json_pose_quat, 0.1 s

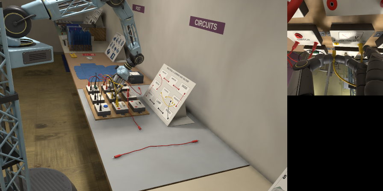R 632 -40 100, -47 40 -79, -58 -81 -7, 3, tips 0 -18 158, 30 94 176, 0 9 162, -30 97 176. Base. Camera -431 -1201 712, 72 58 -39, 65 -75 8
{"arm": {"position": [0.632, -0.040, 0.100], "rotation": [0.132, -0.904, 0.275, 0.299], "gripper": 0.003, "thumb": [0.000, -0.018, 0.158], "index": [0.030, 0.094, 0.176], "middle": [0.000, 0.009, 0.162], "ring": [-0.030, 0.097, 0.176]}, "base": [0.000, 0.000, 0.000]}

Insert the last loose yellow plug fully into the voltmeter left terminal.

{"arm": {"position": [0.629, -0.039, 0.089], "rotation": [0.134, -0.904, 0.278, 0.295], "gripper": 0.000, "thumb": [0.000, 0.000, 0.147], "middle": [0.000, -0.018, 0.143], "ring": [-0.030, 0.096, 0.176]}}
